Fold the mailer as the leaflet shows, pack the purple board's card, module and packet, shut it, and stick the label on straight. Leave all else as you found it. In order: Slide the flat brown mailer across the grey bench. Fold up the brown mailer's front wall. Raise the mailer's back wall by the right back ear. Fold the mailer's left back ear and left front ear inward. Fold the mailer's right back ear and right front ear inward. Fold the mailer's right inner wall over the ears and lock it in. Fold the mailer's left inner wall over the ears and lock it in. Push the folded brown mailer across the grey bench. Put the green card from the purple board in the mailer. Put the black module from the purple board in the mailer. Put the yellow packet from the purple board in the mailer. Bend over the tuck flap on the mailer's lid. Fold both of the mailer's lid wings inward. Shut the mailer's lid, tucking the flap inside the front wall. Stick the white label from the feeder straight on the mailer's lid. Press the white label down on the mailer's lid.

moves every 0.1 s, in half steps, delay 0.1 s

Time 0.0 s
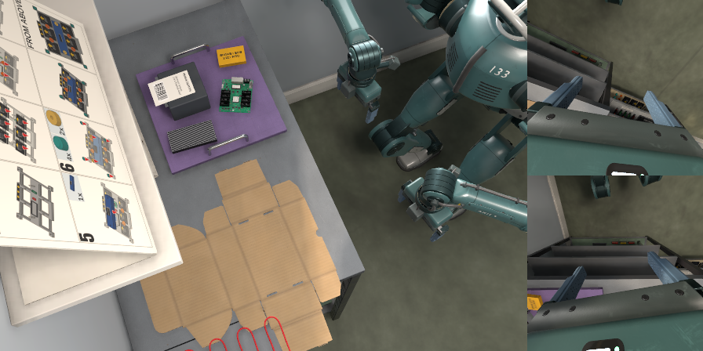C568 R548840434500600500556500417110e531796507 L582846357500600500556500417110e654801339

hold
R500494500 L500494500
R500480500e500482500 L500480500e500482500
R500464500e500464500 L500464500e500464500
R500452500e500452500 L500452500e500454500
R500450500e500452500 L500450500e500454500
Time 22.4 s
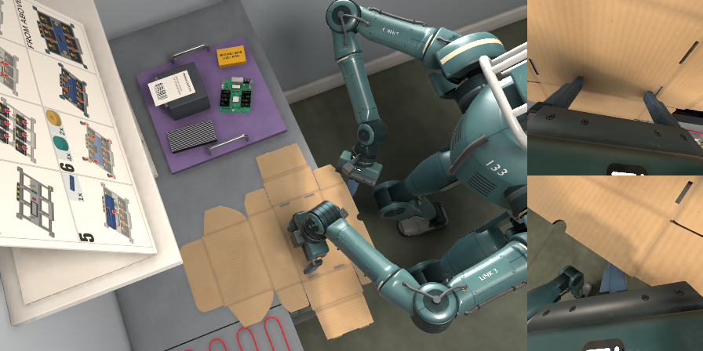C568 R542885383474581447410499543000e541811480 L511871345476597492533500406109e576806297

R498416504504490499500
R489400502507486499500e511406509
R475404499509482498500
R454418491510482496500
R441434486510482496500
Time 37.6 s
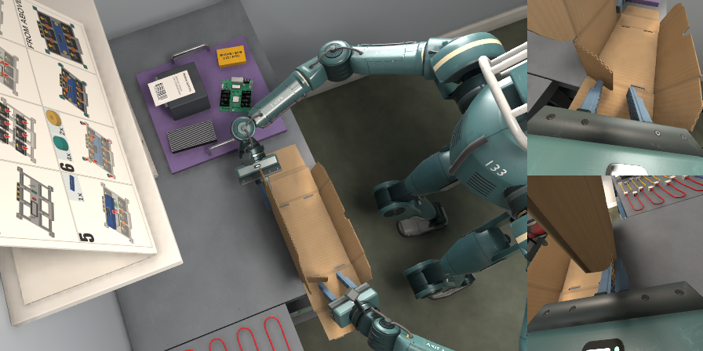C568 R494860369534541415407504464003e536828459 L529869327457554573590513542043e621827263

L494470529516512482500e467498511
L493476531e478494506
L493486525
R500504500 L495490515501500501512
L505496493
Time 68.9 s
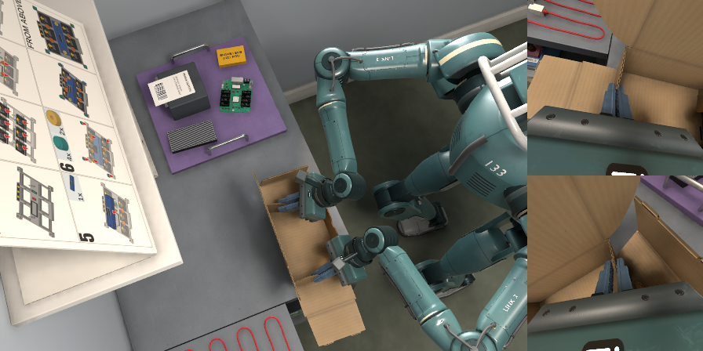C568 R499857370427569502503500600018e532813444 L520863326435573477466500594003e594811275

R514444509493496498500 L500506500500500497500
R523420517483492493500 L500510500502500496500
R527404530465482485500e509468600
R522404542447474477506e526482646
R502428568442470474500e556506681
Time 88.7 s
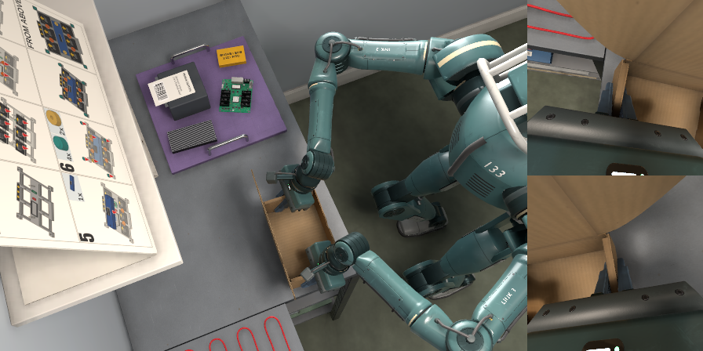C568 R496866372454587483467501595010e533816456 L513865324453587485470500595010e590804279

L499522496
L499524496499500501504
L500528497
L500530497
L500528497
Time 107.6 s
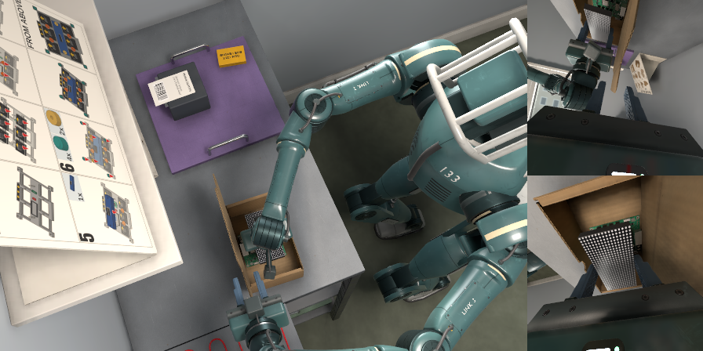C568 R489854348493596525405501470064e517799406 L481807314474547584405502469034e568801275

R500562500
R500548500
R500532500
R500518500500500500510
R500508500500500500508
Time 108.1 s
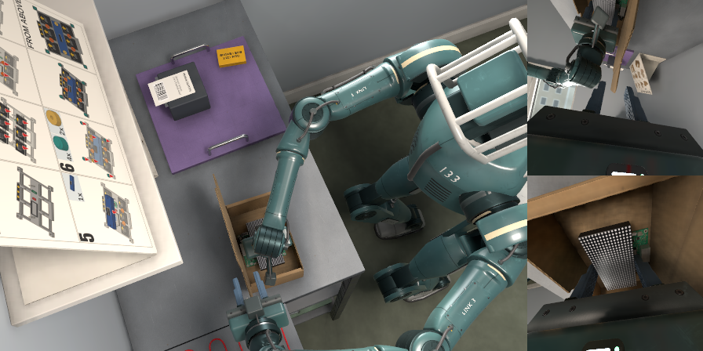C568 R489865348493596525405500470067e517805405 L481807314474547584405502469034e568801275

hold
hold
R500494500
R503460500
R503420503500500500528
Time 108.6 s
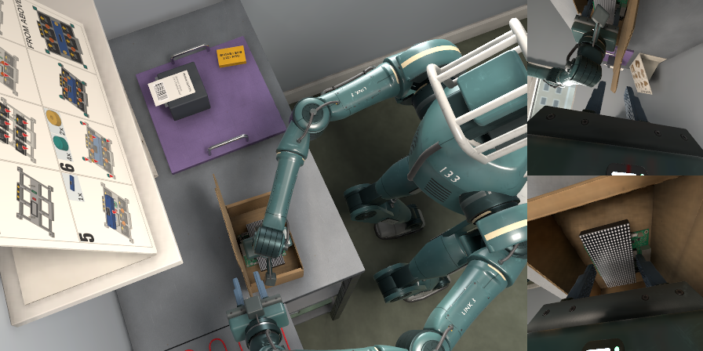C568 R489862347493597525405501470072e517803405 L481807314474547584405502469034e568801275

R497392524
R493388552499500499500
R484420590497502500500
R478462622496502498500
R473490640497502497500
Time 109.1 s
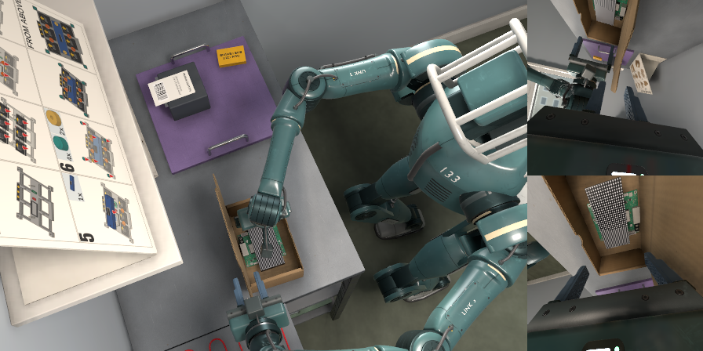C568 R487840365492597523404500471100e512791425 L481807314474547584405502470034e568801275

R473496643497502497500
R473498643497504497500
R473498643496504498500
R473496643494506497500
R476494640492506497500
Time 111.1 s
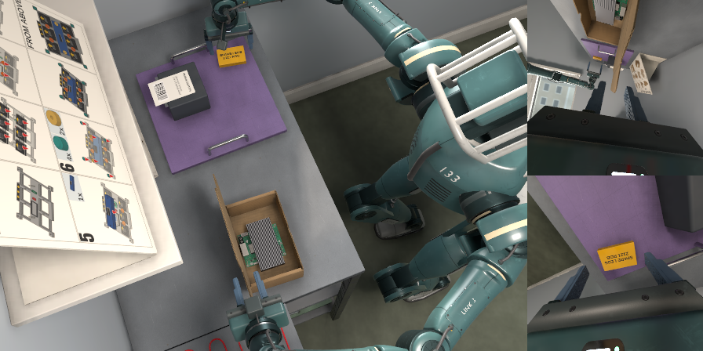C568 R464853487500600500401500485100e538805502 L481807314474547584405502469034e568801275

hold
R496530501500500500494e497496497
R490560501500498500500e493506495
R492566500
R497554500
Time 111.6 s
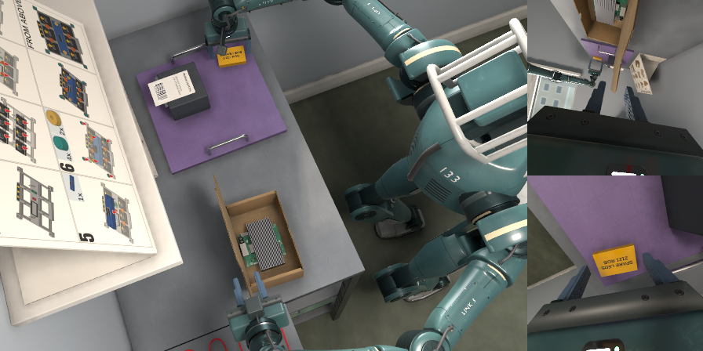C568 R463862487501600500401501485094e537806502 L481807314474547584405502469034e568801275

R500536500
R500522500500500500483
R500510500
R501504499
hold
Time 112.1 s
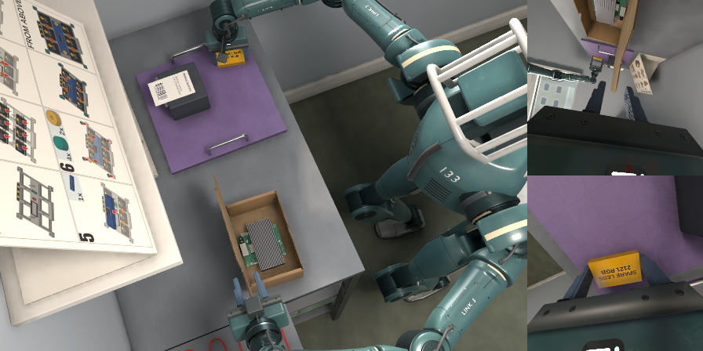C568 R463867487500600500401500485079e537807501 L481807314474547584405502470034e568801275

R503498500
R503476500
R501446499
R500412494500496500500
R501394483500492500500
R507402448500476500500
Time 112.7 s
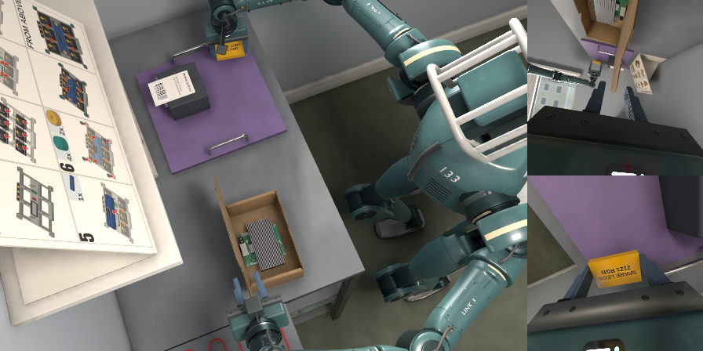C568 R463851485500600500402500482079e537804501 L481807314474547584405502469034e568801275

R516424410500458500500
R522452384499444499500e484476482
R523472374499438499500
R525484370500436500500
R527488368500436500500
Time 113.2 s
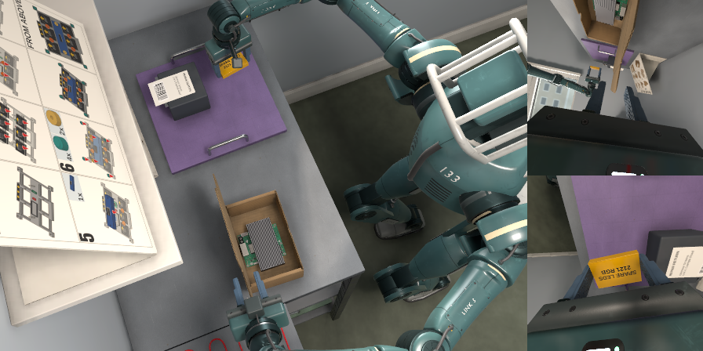C568 R469839457500600501421500438079e531799496 L481807314474547584405502470034e568801275

R527490368499438499500
R525496370499440499500
R525502370499442499500
R524504368499442499500e457486431
R524506368500444500500e457484423
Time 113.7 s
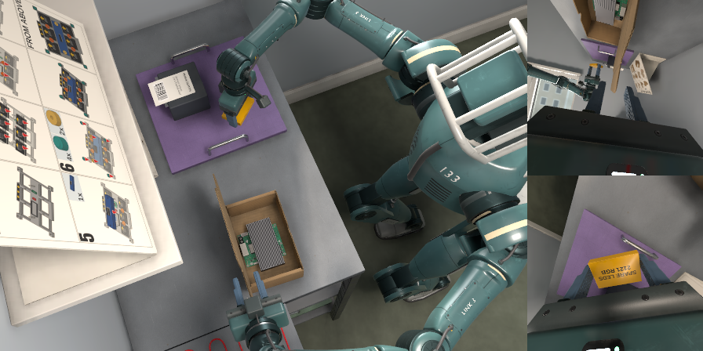C568 R475838422500600501466501406079e520796481 L481807314474547584405502469034e568801275

R527506368500444500500e459488416
R527508368500448500500e463494412
R522510369497456500500e467498403
R522512369497466500500e473500398
R524512368500474500500e480502391
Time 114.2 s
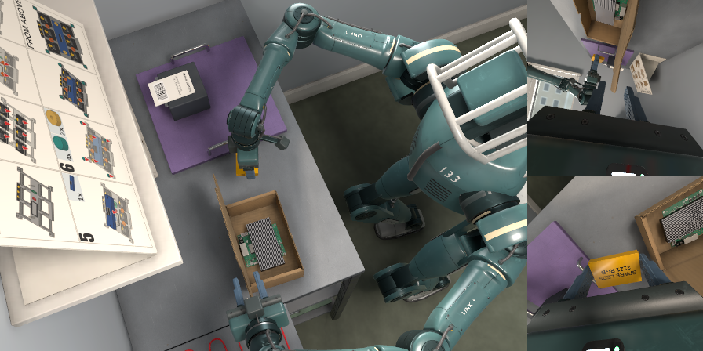C568 R482840387500600501508501400079e511794457 L481807314474547584405502469034e568801275

R522514369500478500500e488502385
R521512374499480501500
R520512385499482501500
R519510399499484501500
R516510419499488501500
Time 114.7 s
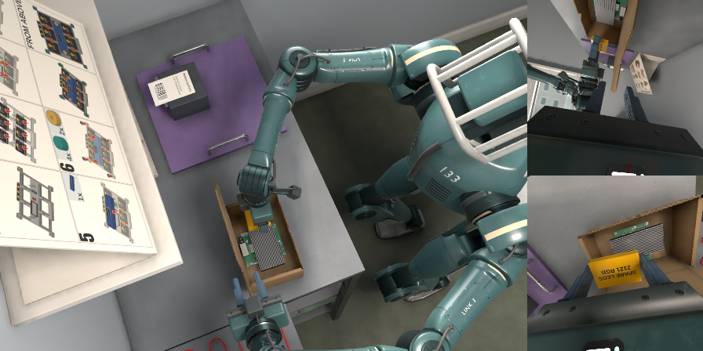C568 R488844356500600501526501403079e510795428 L481807314474547584405502469034e568801275

R509506438499490501500
R505504466
hold
R500500500
hold
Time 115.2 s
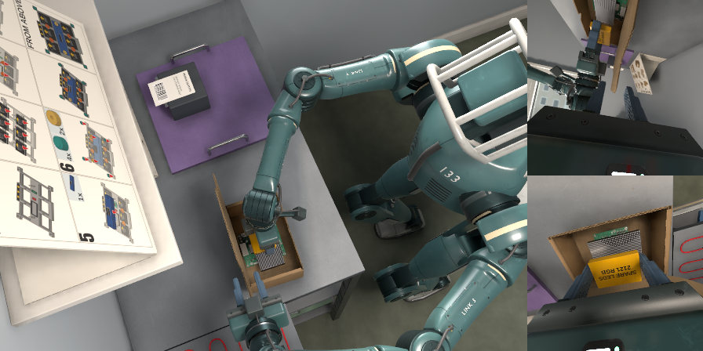C568 R489845348500600500530500405079e512796419 L481807314474547584405502470034e568801275

R500506500
R506538503
R510572508
R508582506
R504568502
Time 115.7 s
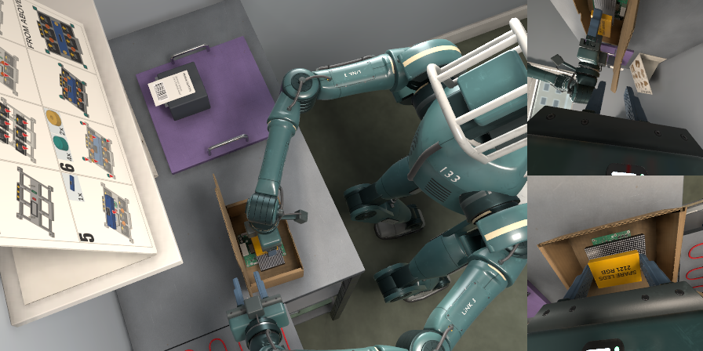C568 R491857348499600500530500405079e511802421 L481807314474547584405502469034e568801275

R500542500
R500520500500500500508
R500506500
hold
R500500500
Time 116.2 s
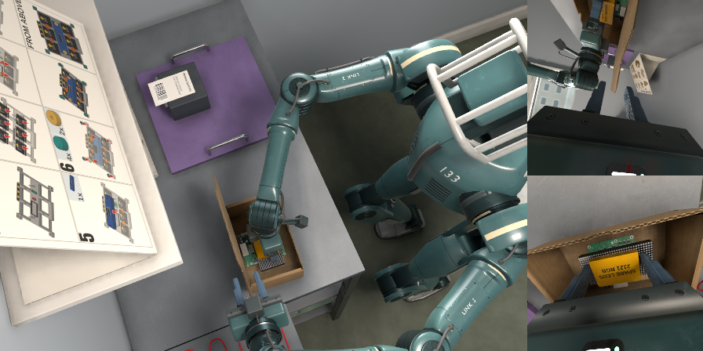C568 R491863348499600500530500405087e510805421 L481807314474547584405502469034e568801275

R500494500
R500458500
R500416503500504497460
R500392521500520494460
R498394542499542490460
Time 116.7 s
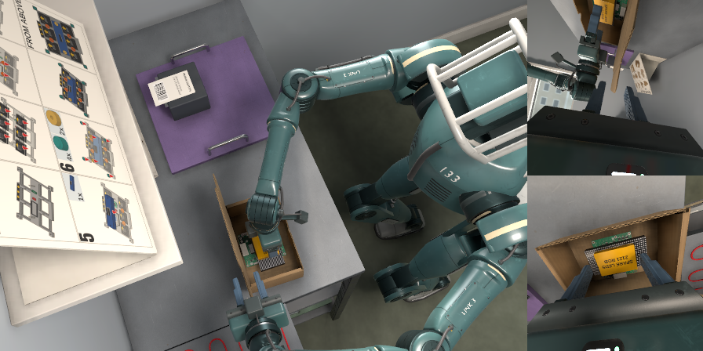C568 R491848350501600500525500403076e511798422 L481807314474547584405502470034e568801275

R492418566499566484464
R487446581497582479500e492478577
R484462587496590477500
R477462585494592478500
R473458581490594480500
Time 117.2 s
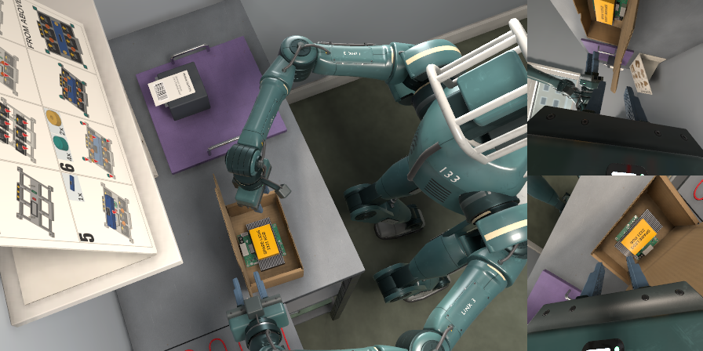C568 R487832370516598490455498411040e510792443 L481807314474547584405502470034e568801275

R466456576485592481500
R453454570483590481500
R435456559478584482500
R415472531477560483500
R404488504477530486500
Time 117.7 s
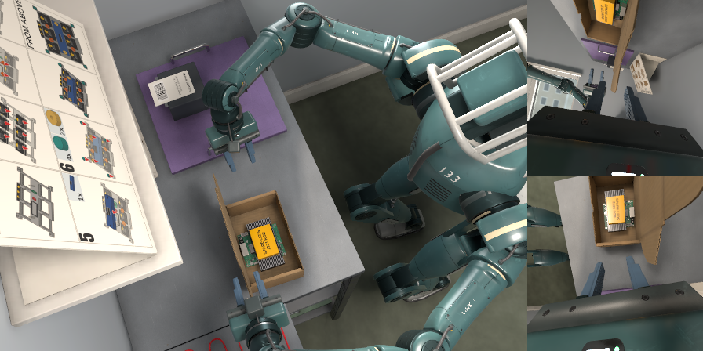C568 R473821386515591461406500465040e512793462 L482807314474547584405502469034e568801275

R412500486481510491500
R431504484486502494500
R464504490492500497500
hold
R499502499
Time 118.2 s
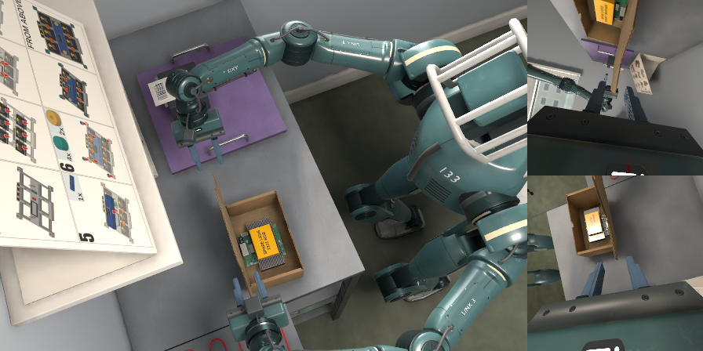C568 R458822384518585450405503470040e510796451 L481807314474547584405502469034e568801275

hold
R499500499
hold
R501502499500500500494 L500502503
R506516489499502501500 L495508518
R509534481500502503480 L490516533501500499486
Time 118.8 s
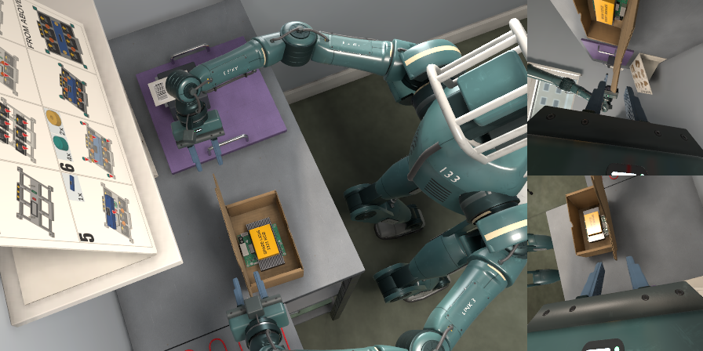C568 R458822383518585450405502470036e509796451 L481808314474547584405502469034e568801275

R511544474500502503500e501512513 L486520545
R513546472499504501500e497512508 L486522545500498500500
R511542474e498518507 L487520542
R508540479 L490518536
R505532482 L491516529
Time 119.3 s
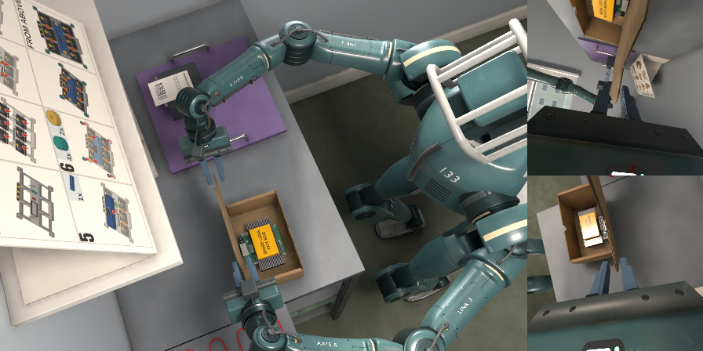C568 R461833377515585449404500472020e509800453 L478813325473547584405502469020e566803277

R505526485501500501480 L493514522501500499480
R502514490 L496508514
R502504496500500500500
L500500500
L501500501498500504500
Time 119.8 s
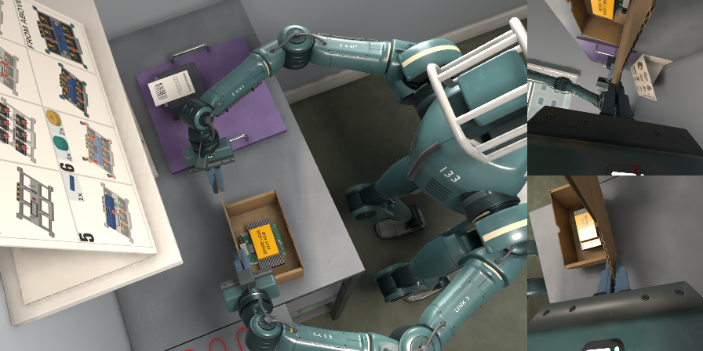C568 R462838374515585449404500472003e509802452 L477815329474547584405503469003e565805278

L506500503492500526500
L511502503483500550500
L517506504475500574500
L518510505470502592500
L518516505465502602500
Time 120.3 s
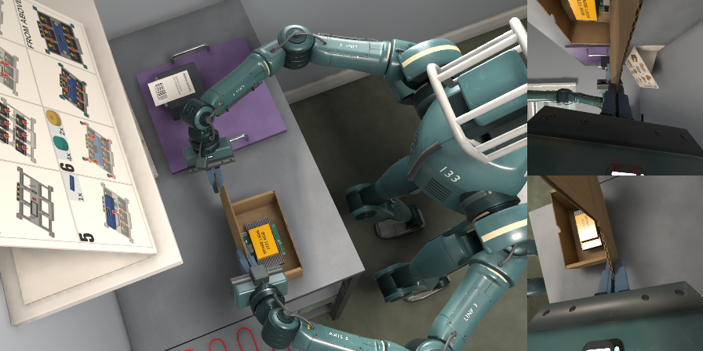C568 R462838374514585449404499472002e509802453 L479815330454543578413461471003e577810267

L517520504465500604500
L513522502465500602500
L508524503467500597500
L503524503468502590500
L500524503470502586500
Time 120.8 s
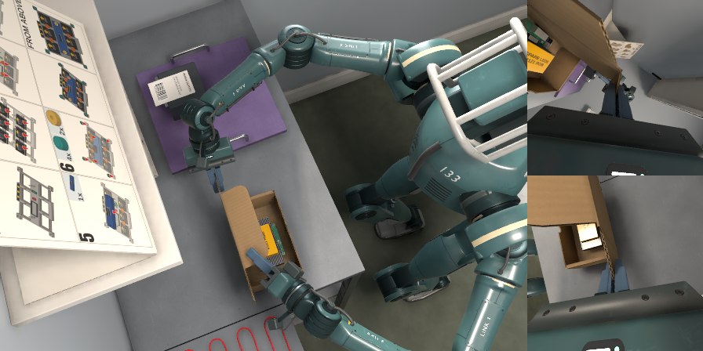C568 R462837374514585450404500472002e509802453 L483820331429509570481402493003e590832264

L499522501473500575500
L497520500478500563512
L497512500490500533500
L499506499501500499520
L504494499512500465500
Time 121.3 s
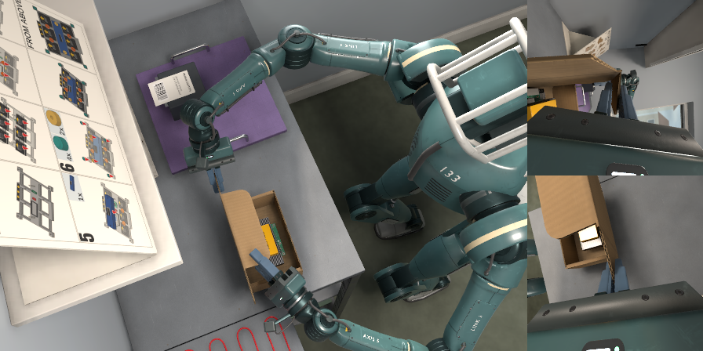C568 R462838374514585449404500472002e509802453 L483823331430485570530405510020e591852274

L510488493519500440516
L519482480522500432500
L529478466523500433500
L538472452520502433500
L544460436516506431500
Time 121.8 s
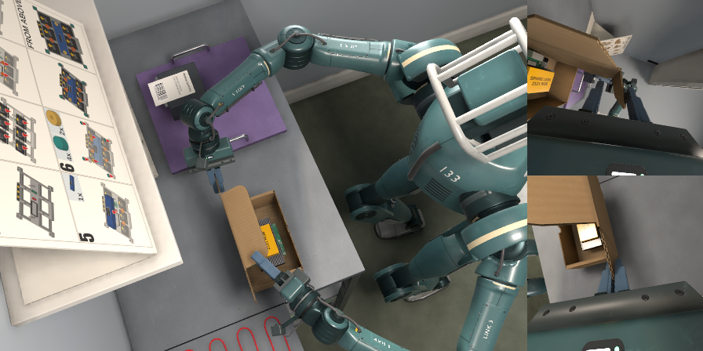C568 R462838374515585450404500472002e509802452 L488819327429511570478403493040e596825260

L533466438497520457500
L513486458472542501500
L496508477456556535500
L489516485454558547500
L491514487452558549500
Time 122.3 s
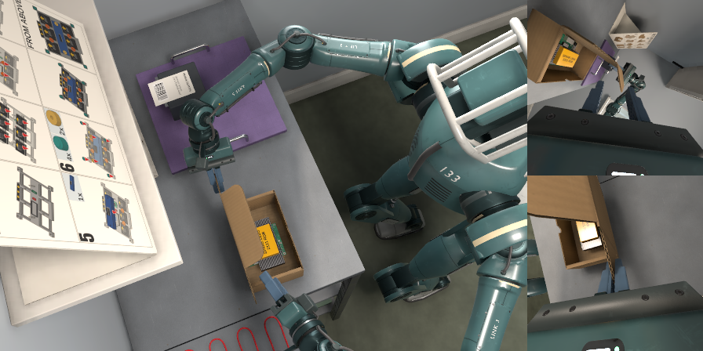C568 R462838374515585450404500472002e509802452 L492815315453533582471407521040e587820262

L489514485451558550500
L489514485451558550500
L489516485452558549500
L489516485452558549500
L489516485451556550500
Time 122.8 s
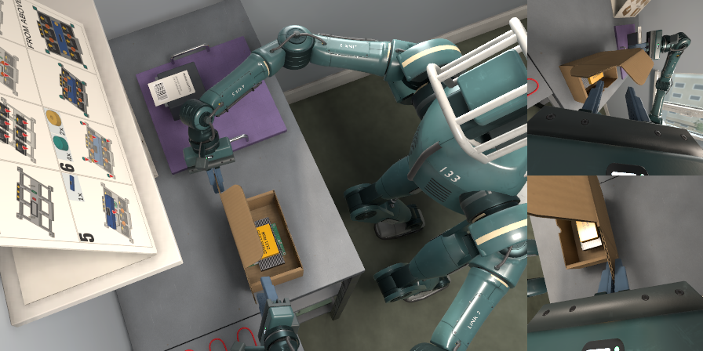C568 R462838374515585449404500472002e509802452 L489819311478554582533425558040e570813272

L491516484451556550500
L491516484451558550500
L489514485454556547500
L489512485458550543500
L491512487463542536500
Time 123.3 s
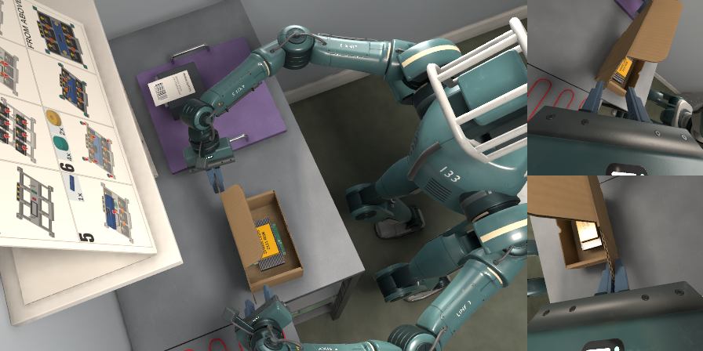C568 R462838374515585449404500472002e509802452 L486823307486578562584476549040e564806278

L493510490470534530500
L496506496482522519500
hold
L499500499
L499498499500500500500
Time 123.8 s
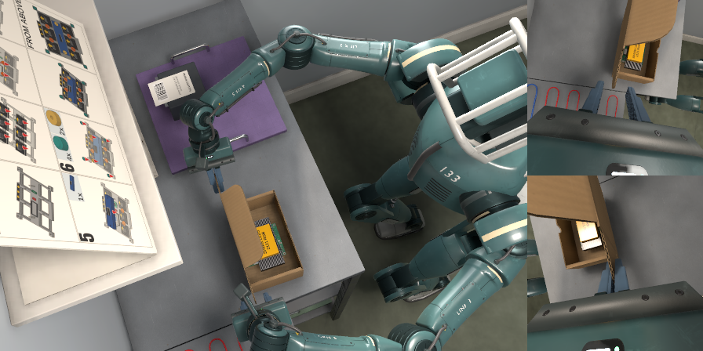C568 R462838374515585449404500472002e509802452 L485825305483585550595500532040e564805278

L500498500
hold
hold
L501518507500496503494
L501534516500494506480
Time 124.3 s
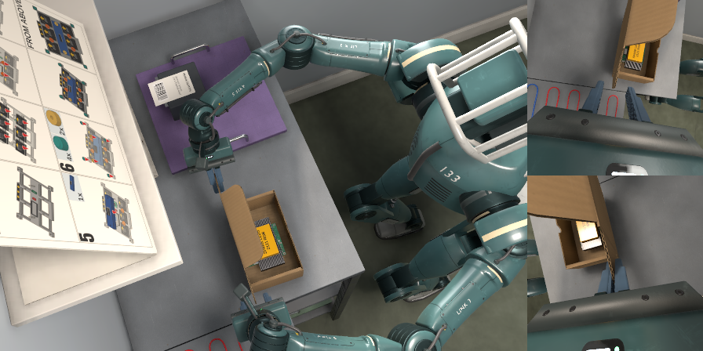C568 R462838374515585449404500472002e509802452 L485826305482585550595501532040e565806277

L499546520498494507500
L496544522497494506500
L495542524
L493536519
L492528515
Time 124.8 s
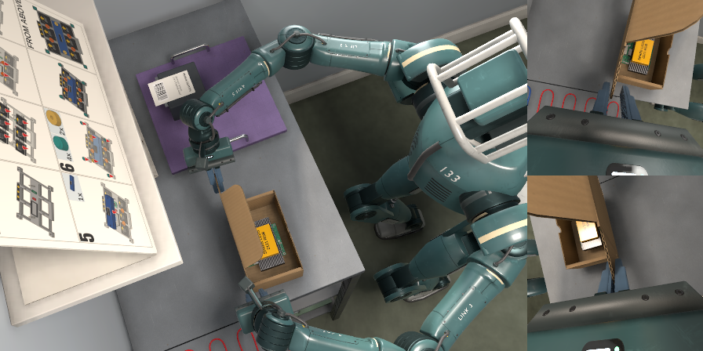C568 R462838374515585449404500472002e509802452 L484837311477585548593505536020e568812275

L494522514501500501480
L497512508
L500506503
hold
hold
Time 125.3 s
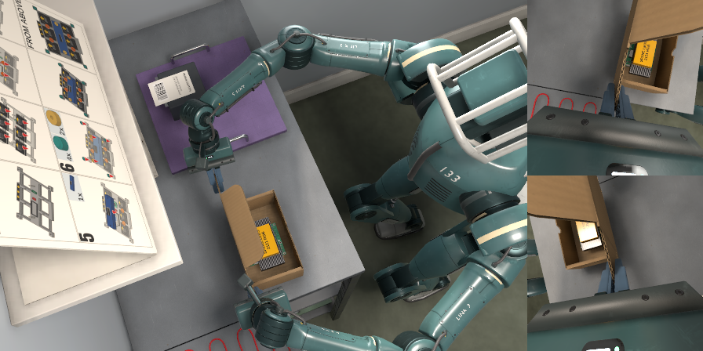C568 R462837374513585449404499472003e509802453 L484840312477584548593505536003e567814275

hold
R501500501500504497500 L500500500499496501500
R506502503499518501500 L504500502499482501500
R512502505497536506500 L510500505500462503500
R521502503497558503500 L515502511501438501500
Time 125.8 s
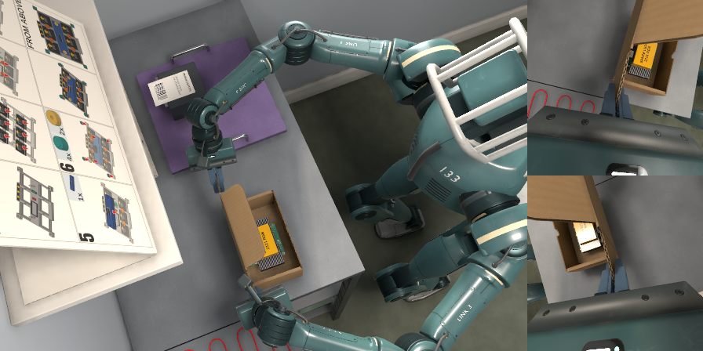C568 R463838374505585447401496485003e510802459 L484840313471584545587505548003e571815272

R527502500496576498500 L518500514503422497500
R527500494497584497500 L516500518503416497500
R526500490499584496500 L513500521502416496500
R523500487499582496500 L510500523503418494500
R521500484499582496500e499454469 L506500527502418496500
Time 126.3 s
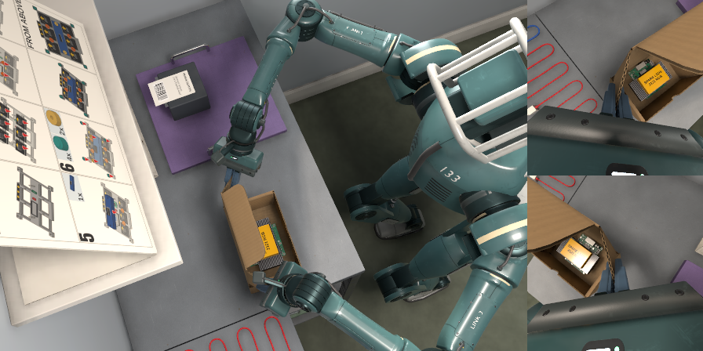C568 R469838373469584455416499554002e514795468 L488840318447583517533502594003e577814268

R519500480499582496500e494454446 L503500527502416496500e452476533
R514500477500582497500 L499500528502416496500
R511500474500580497500 L496500528502422496500
R507500478500564497500 L495500524502438496500
R504500483500544500500 L495500518501456499500
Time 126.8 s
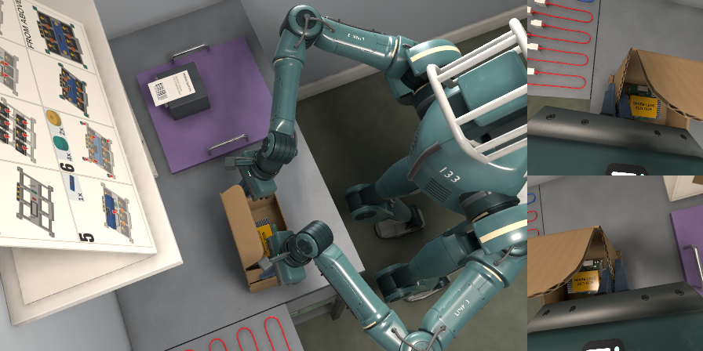C568 R473838368449584484472501596002e512786451 L488840324449584481464500593003e564809279

R507504493497522511500 L501506513497478508500
R513510499492508524500 L509510510493494522500
R518514502490498533500 L518516508488502532500
R520518504488494538500e501504516 L518518508487504536500
R518520505488490540500 L515522505482508537500
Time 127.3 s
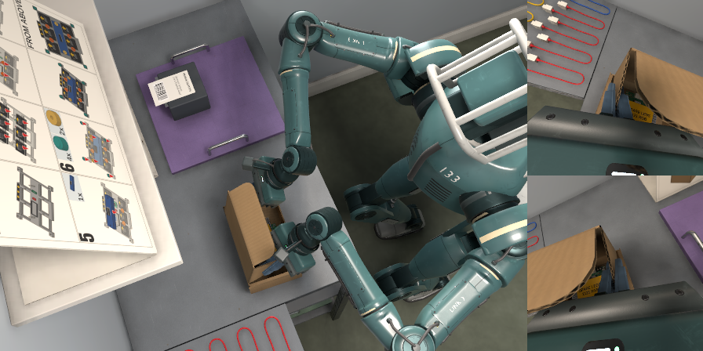C568 R476840368430569483480504598002e512786451 L491842325434569470456496590003e565812278

R517522507491488541500 L514522504481514536500
R512522505494486538500 L513522502481514533500
R511520503496486531500 L511520501482512527516
R507512502498490518500 L507514502489508515500
R503506500 L501506501496504504500
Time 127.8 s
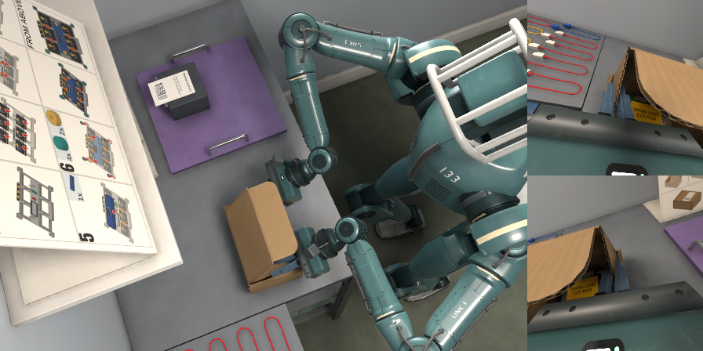C568 R478844370415544472469502595002e511792454 L494847326415544470466498594015e570818274

hold
L504498502
L533482510
L564462515500504497505e512476486
L573444491501524483500
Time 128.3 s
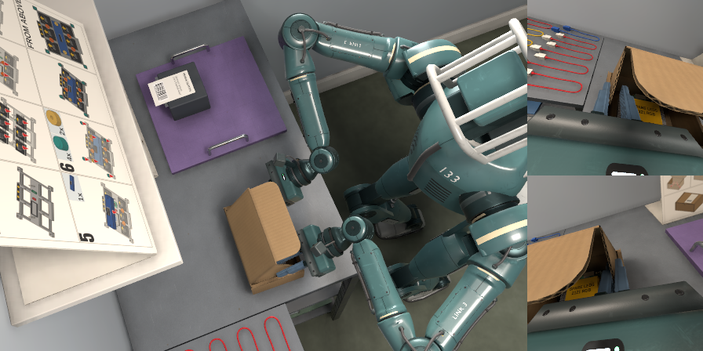C568 R479844370415544471468502595002e511792454 L501843328415545472468499595019e571817272

L563434462502546469540
L536434457499562463536
L506438471498570462500
L484440485496572463500
L475440496495574464500
